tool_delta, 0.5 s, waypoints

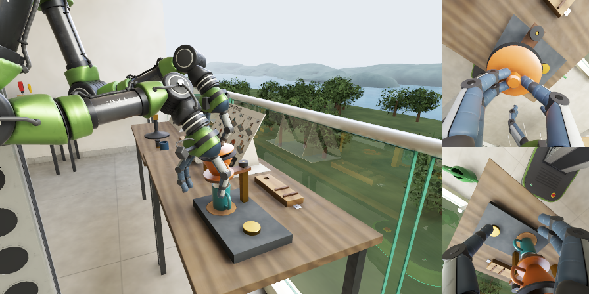R -46 290 564, 0 100 0, -90 0 43, 75, tips 0 -47 145, 12 46 147, -12 46 147. L -16 216 718, 5 100 4, 82 -2 -57, 14, tips 0 16 145, 12 -16 146, -12 -15 146. Base. Camera 471, 0 31 95, 100 1 0

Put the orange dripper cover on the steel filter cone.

R501500500500500500500t500500500i500500500m500499500 L499499512500500500487t500489496i500509497m500509497 B499500500
